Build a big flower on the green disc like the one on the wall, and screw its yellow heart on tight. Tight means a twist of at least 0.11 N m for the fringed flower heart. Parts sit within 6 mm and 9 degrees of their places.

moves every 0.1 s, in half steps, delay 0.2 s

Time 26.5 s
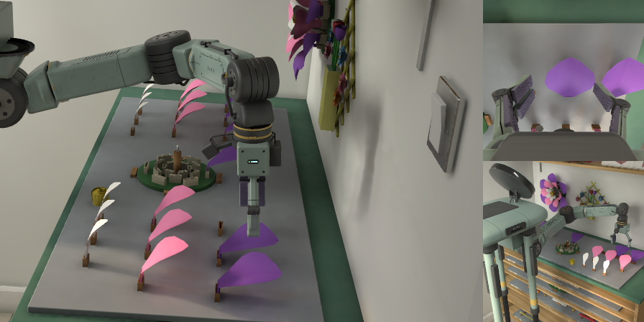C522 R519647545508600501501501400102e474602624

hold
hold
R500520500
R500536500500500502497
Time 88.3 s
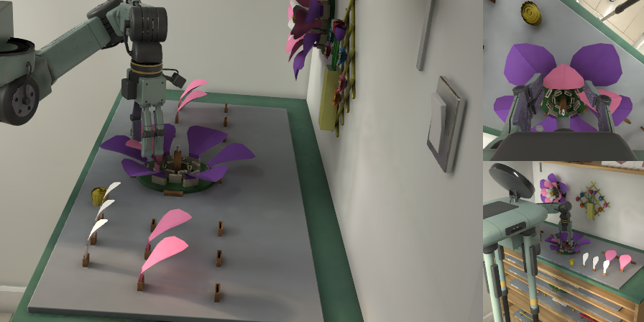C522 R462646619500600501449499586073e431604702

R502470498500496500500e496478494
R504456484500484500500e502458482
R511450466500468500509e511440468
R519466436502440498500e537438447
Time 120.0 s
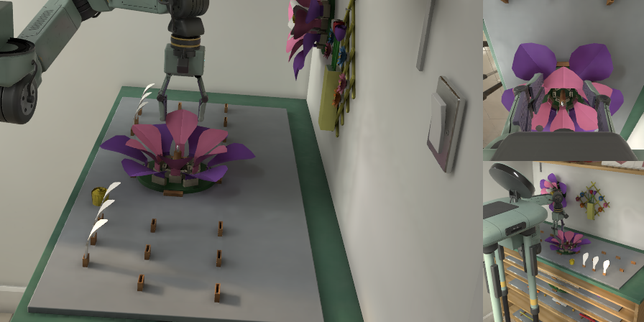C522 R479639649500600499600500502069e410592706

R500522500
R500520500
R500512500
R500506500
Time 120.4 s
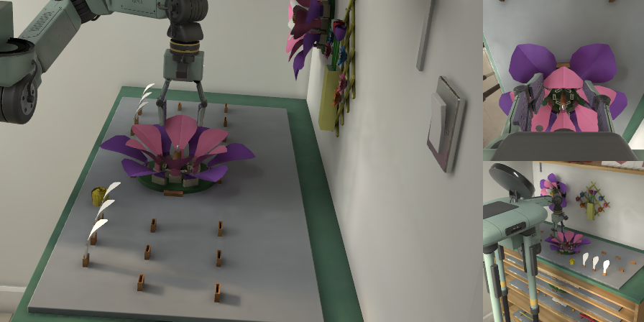C522 R479643649500600499600500501069e410595707

hold
hold
hold
R500500500500500500504
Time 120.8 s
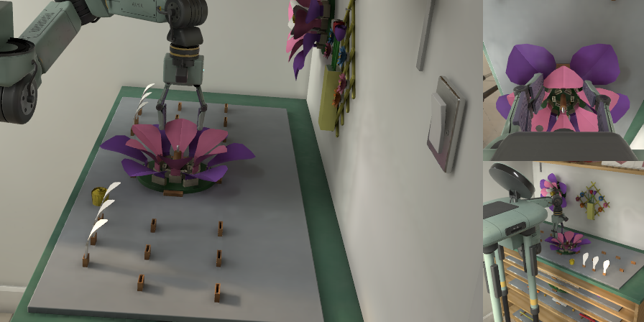C522 R479644649501600499600499501069e410595707

hold
hold
R500492500
R500480500
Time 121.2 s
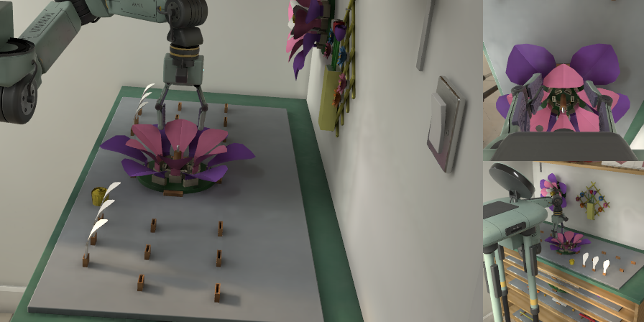C522 R479644649501600499600499501073e410595707

R496472506500506500500
R490468516500518500500
R477476534498538500500
R465490551498562500474e459542525
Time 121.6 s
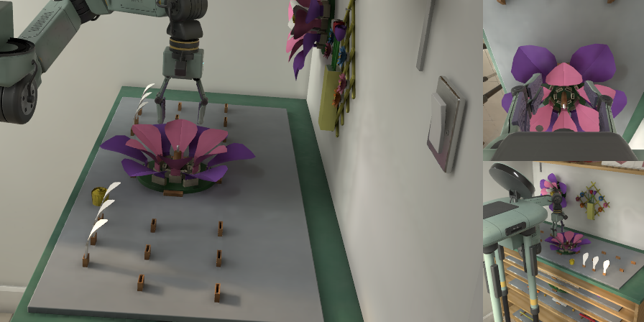C522 R478640650501600499600499498073e409594707

R453500573498584502500e449562531
R444500587500600502500e445576531
R440502591500606504500e447582527
R440506587500604504500e438550515
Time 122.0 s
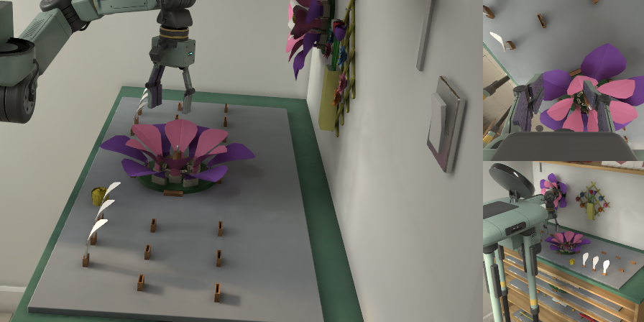C522 R470638662499600497587499450066e401602712

R444510581500598504500e422512504
R451510573502586504500e414472492
R463510559502568504500e424458486
R475508538502544502500e448462485
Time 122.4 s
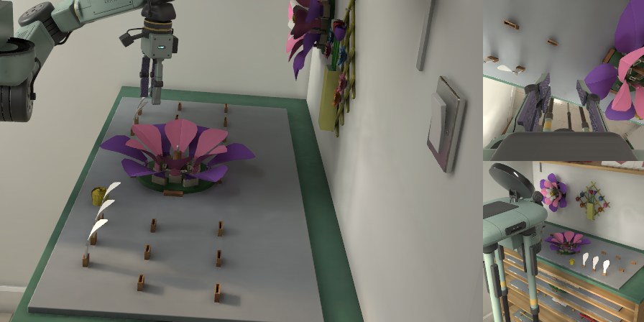C522 R457640682495600499524500403047e382611715

R488506520502526500500e468476489
R494502508e484490496
R500500502500502500500e496498500
hold
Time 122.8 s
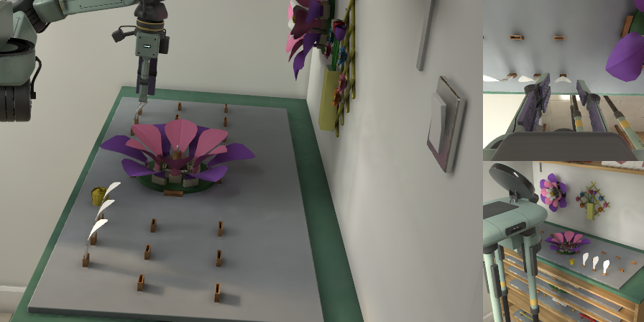C522 R453641688495600500502501400047e375607713

hold
R498518500500500502500e490490496
R496536500e482482492
R496538500e480482492
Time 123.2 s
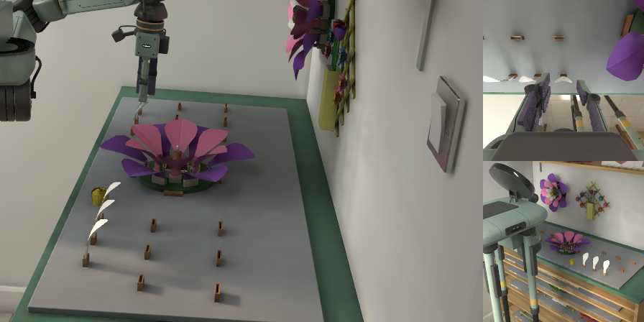C522 R453641688495600500501500400047e374606713

R498524500500500500487e486486494
R500512500e494490496
R500502500
R500496500
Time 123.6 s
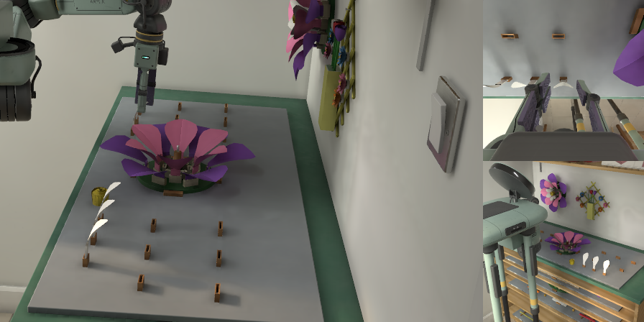C522 R453648688493600500501500400045e371603711

R500496500
R500496500
R500496500
hold
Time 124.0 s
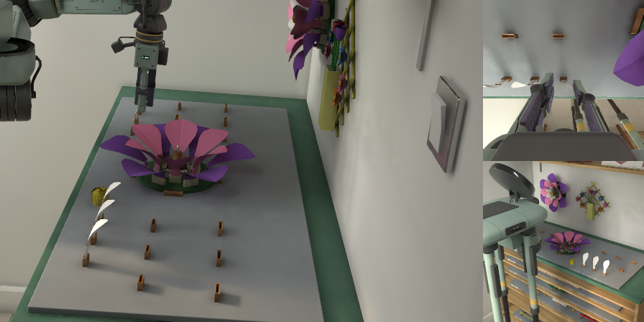C522 R453647688493600500501500400035e371602711

hold
hold
R500486500
R500468500
R500442500
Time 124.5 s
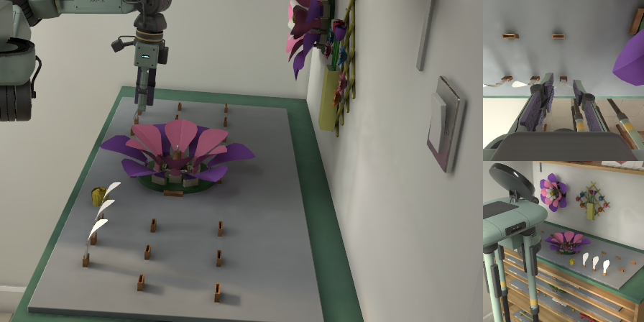C522 R453647688493600500501500400035e371602711

R504420500500502500500e508462488
R512404490500516500500e524454486
R524404476500534500500e546460491
R539416459498564500500e572478499
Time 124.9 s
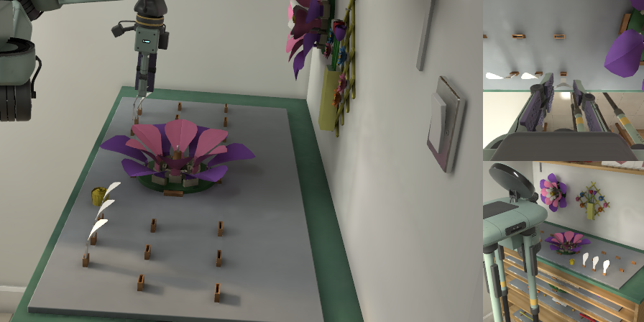C522 R453633688494600500500500400035e374594709

R549434443498590498500e590494504
R549462431498606498500e588500502
R543484427498612498500e576498498
R538496425498616498500e566496493
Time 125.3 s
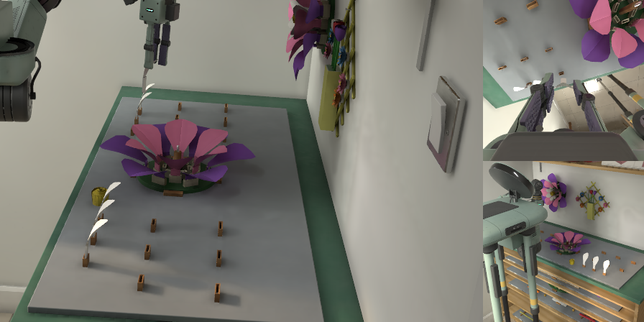C522 R460617680495600502459500409035e386592709

R531504427498614498500e560498491
R525512428498612500500e550498491
R521518426496612500500e554508493
R516530424496616500500e550512495
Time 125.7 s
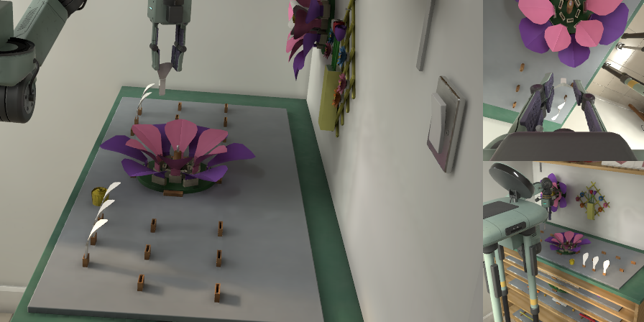C522 R469616662499600504402499479035e403591707

R507540428496614500500e552528499
R501548426496614500500e546524497
R495550426498614500500e550526493
R489546428498612502500e542514491
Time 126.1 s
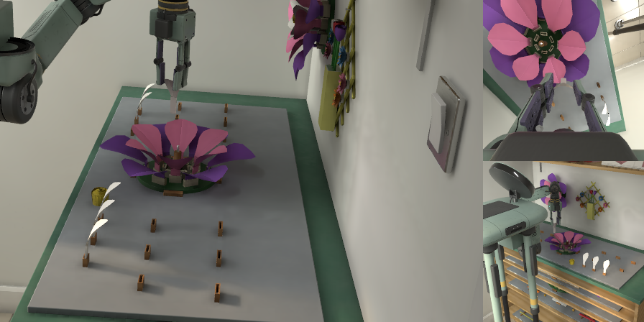C522 R472623647500600502419499559035e414595706

R485538436498600502500e542516489
R483526452498574502500e536520493
R483518468498550502500e528522497
R490508486498524500500
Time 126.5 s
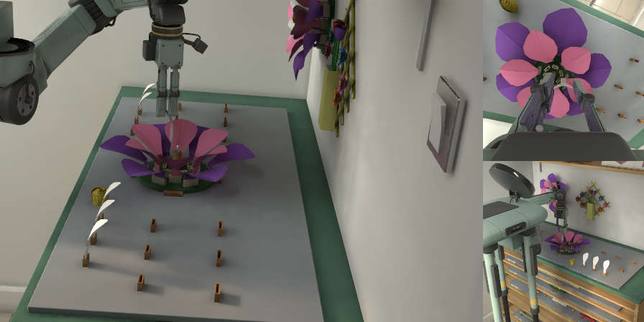C522 R470631634500600501475499597035e421597704

R496502496
R500500500500500500500
hold
R500502500500500500500
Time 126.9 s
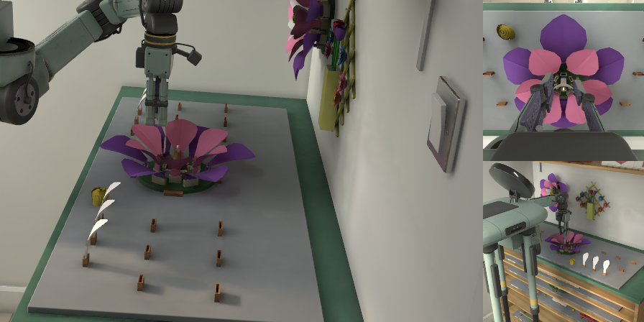C522 R468634629500600500499500600035e425600704

R500512500500500498500
R500526500500500494500e482496508
R498532500e476488506
R498528502e480488504
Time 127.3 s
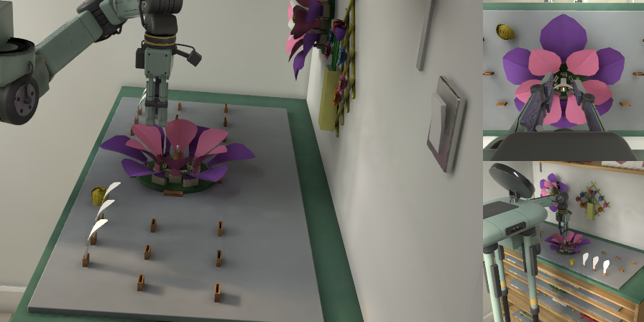C522 R468635629500600500499500600035e425601704

R500522502e490496502
R500516500
R500518498
R500522500
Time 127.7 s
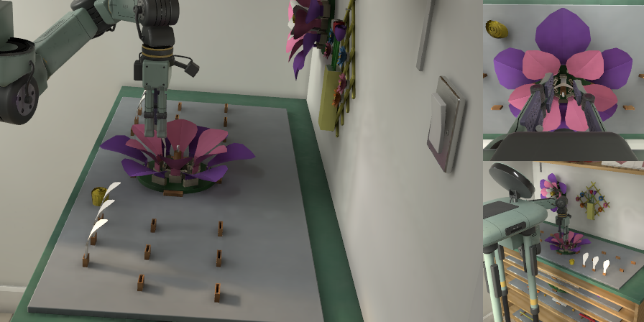C522 R467641629502600500499500600035e421599705

R500520500
R500512500
R500506500
hold
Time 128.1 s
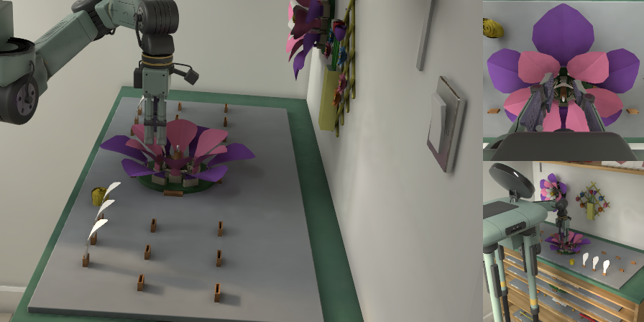C522 R467645629502600500499500600035e422601706

hold
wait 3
R500502502
hold
hold
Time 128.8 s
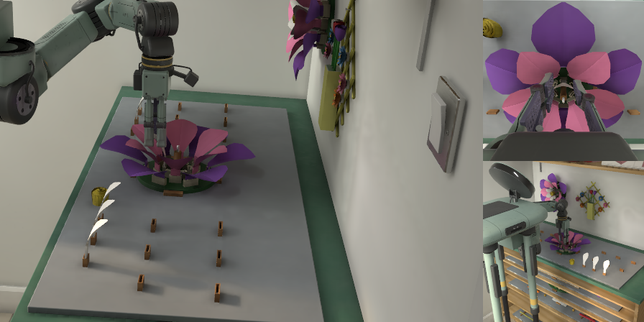C522 R467645629502600500499500600035e422601706

hold
R500500500500500500503
hold
R500494500
R500480500
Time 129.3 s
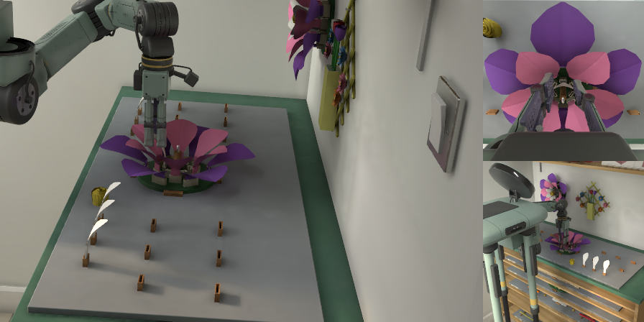C522 R467645629502600500499500600036e421602706

R500468500e496480494
R500460500e496476492
R498468494500492500500e498476490
R498484484500478500500e502474488
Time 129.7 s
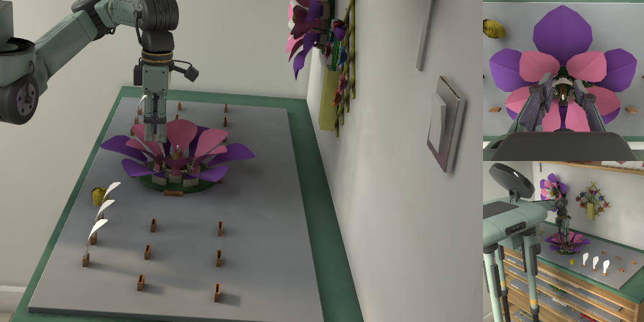C522 R467642629502600500499500600038e421600705

R495498468500452500500e502454478
R489502450502422500500e517450468
R485500436502400500510e525444458
R485500430500392498500e543464457
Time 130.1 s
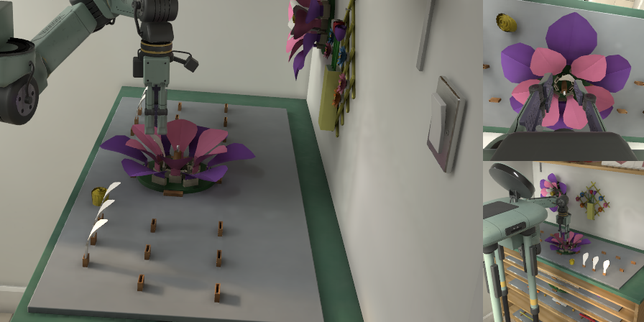C522 R467638626502600501481500598038e421593703

R485500432500392498500e555482459
R485500430500390500500e569500455
R485500430500390500500e573508453
R483502428500390500500e571510449
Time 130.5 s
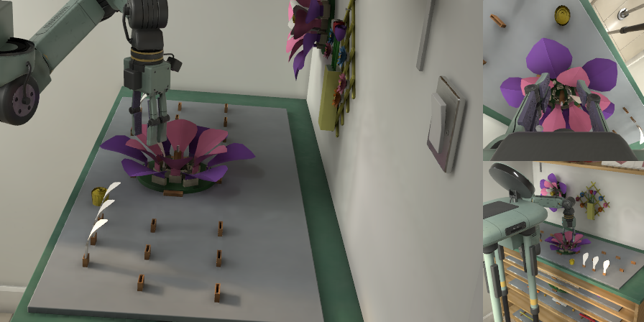C522 R463638610501600504414499551048e433585691

R483504430500390500500e561504445
R485506430500390500500e553500443
R485506430500390500500e557510443
R485506430500388500500e567530441
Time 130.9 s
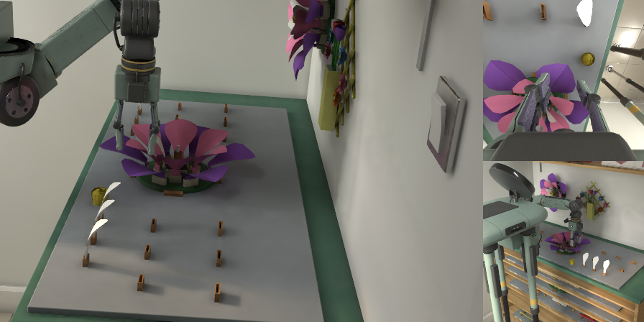C522 R460638595498600505404499474048e447585679

R485508430500390500500e567538439
R485508432500394500500e555532439
R485506436500398502500e543524441
R489504450500420502500e527512457
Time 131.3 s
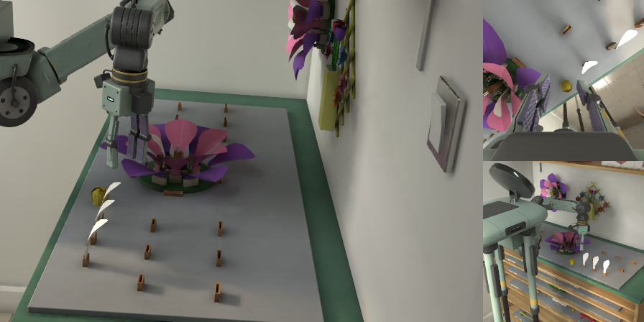C522 R457639582496600503444500417048e457590670

R493504468500450500500e517506472
R496502486500476500500e508506488
R500500496498492500500
hold
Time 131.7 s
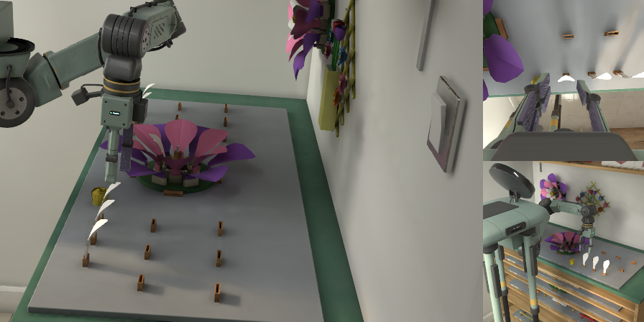C522 R455641571494600501500501400048e464593659

hold
R498518500
R498536498
R500536500
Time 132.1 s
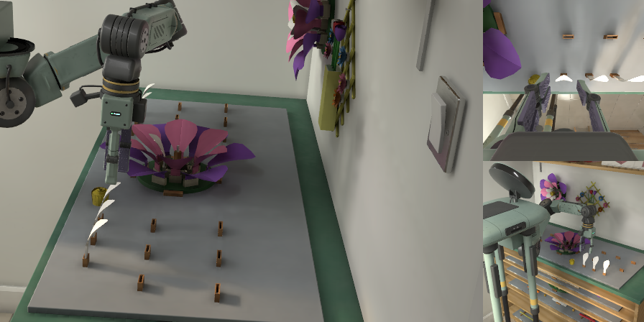C522 R455641571494600500501500400048e464593660

R500526500500500500487
hold
hold
R500498500
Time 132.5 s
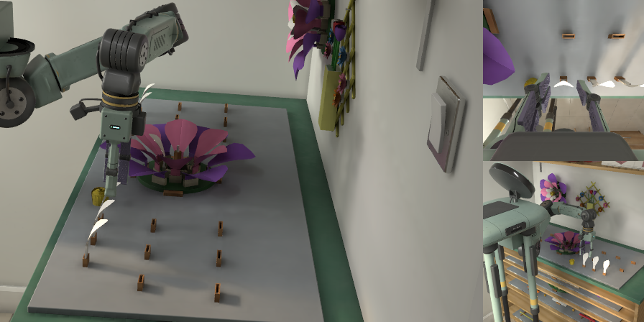C522 R454647570494600500501500400047e465596660

R500496500
R500496500
R500496500
hold
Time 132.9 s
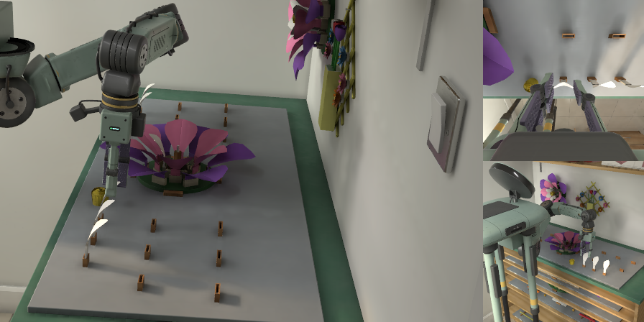C522 R454647570494600500501500400035e465596660

hold
hold
R500486500
R500466500
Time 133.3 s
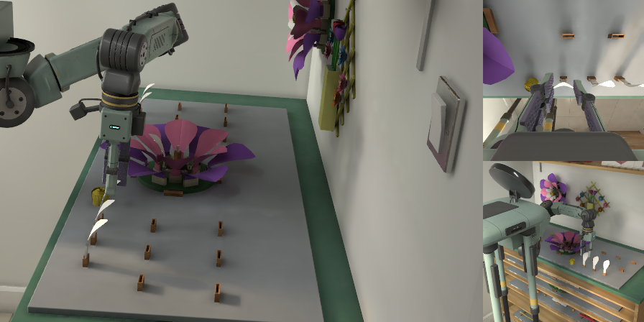C522 R454647570494600500501500400035e465596660

R500438500
R500416502500502500500
R504404510500512500500e484464494
R508398520500526498500
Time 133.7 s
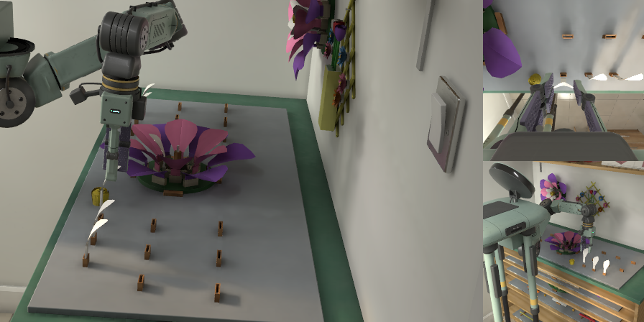C522 R455635570494600500501500400035e464592659

R515406542500552498500
R525424563500576498500
R532454579500594498500e499530534
R534482585500602498500e475512560
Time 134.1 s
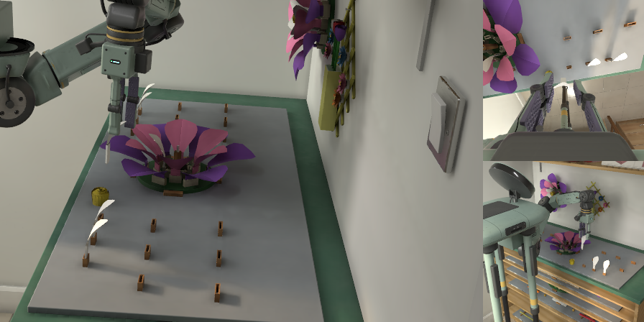C522 R457617577495600501474499403035e462589660

R534508589500610496500e460512579
R534528591500612496500e458524583
R538550593498616498500e460548585
R536566591498614500500e460562581
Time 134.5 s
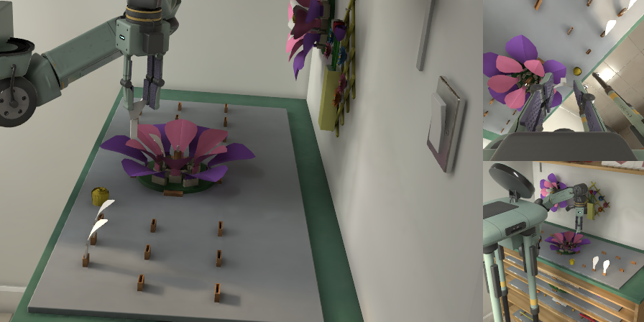C522 R465616597499600502410500457035e456596676

R532568583498602500500e450550575
R527562573500590500500e439524569
R519548554500568498500e443504551
R511530532500542498500e461494529
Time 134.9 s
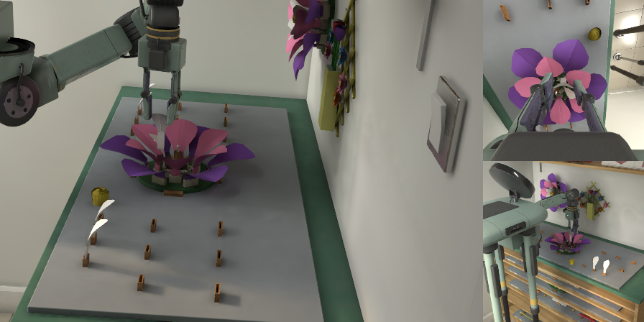C522 R471628613500600500403500523035e449605689

R506514514500522500500e480494514
hold
hold
hold
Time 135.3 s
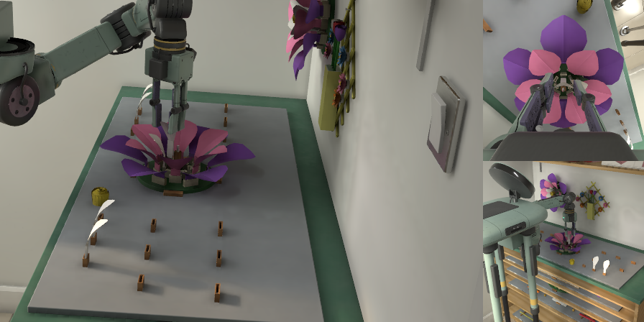C522 R473633619500600500413500549035e440605696

hold
R502514502504500498500e490484502
R502528502506500498500e482472504
R500532500e480474506
R498528500e484486506
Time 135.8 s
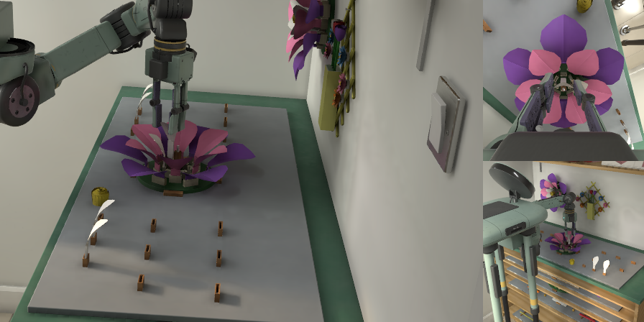C522 R474635619501600502413500549035e438602697

R500522500e486488504
R500518500e488490504
R500518500e492494502
R500518500
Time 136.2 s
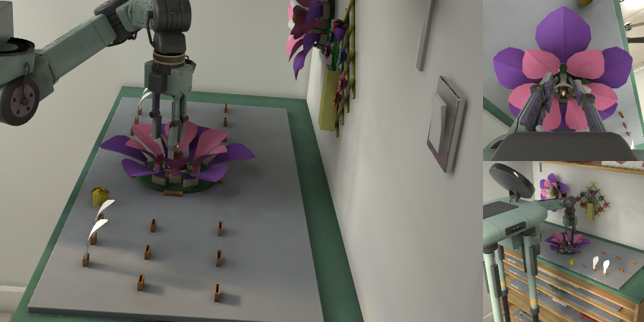C522 R474641619501600503413499549035e436599698

R500516500
R500512500
hold
hold
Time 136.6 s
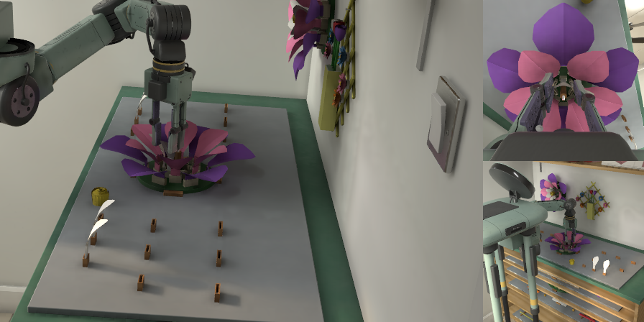C522 R474644619501600503413499549035e435600698

hold
R500502500500500500503
hold
R500496500
R500482502
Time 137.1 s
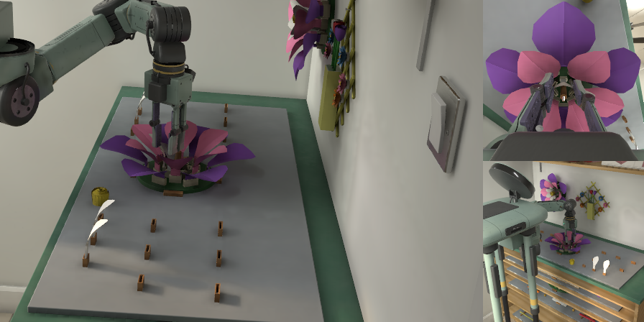C522 R474645619501600503413499549036e435600698

R498464494500494500500
R494450482500482500500
R487454458500462500510e505440468
R479472430500438500500e527446451
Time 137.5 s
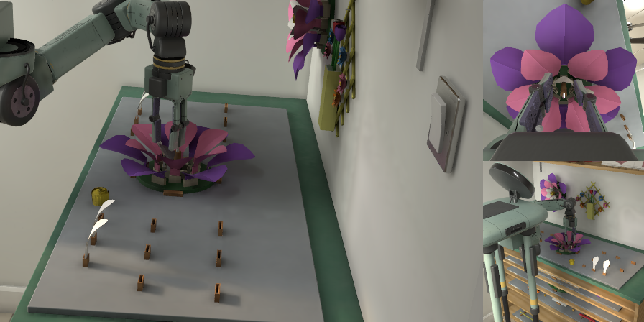C522 R473640619500600503411499546038e436597696

R474490403502418500500e539444435
R468500383502400500500e530418413
R464500377502390498500e528420403
R464502379500392498500e548462407
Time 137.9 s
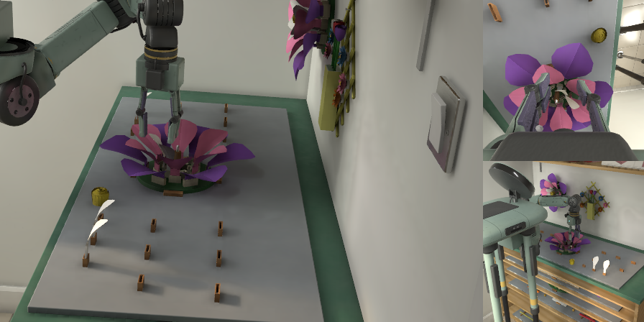C522 R470635605500600503400499508048e440587687

R468508379498390500500e566494405
R468516381498392502500e566506403
R466518381498394500500e562514401
R470520391500404500500e562532407
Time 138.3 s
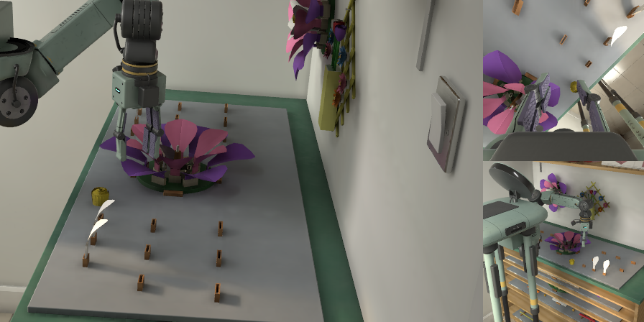C522 R462636576497600504432501427048e453576661

R476522409498418502500e558546419
R483518438498442502500e543544443
R491510464498466500500e527532467
R496504484498484500500e512518484
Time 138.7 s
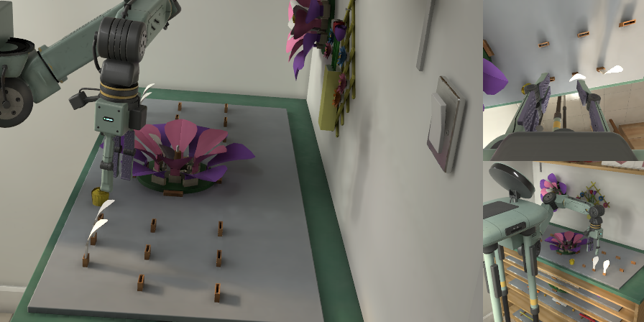C522 R455640555494600501491501400048e464583643

hold
hold
R500500500
hold
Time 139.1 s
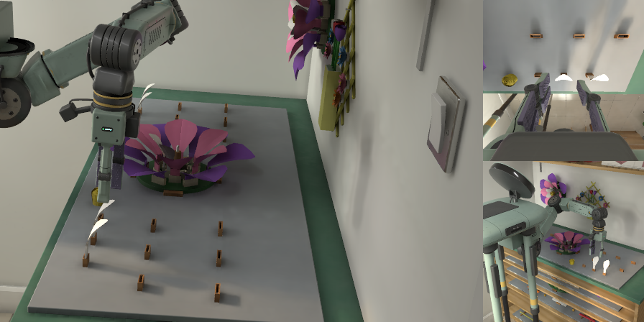C522 R455641552494600500501501400048e466586641

R500506500
R502522500e516530496
R502536500e528552497
R502536500e524550496
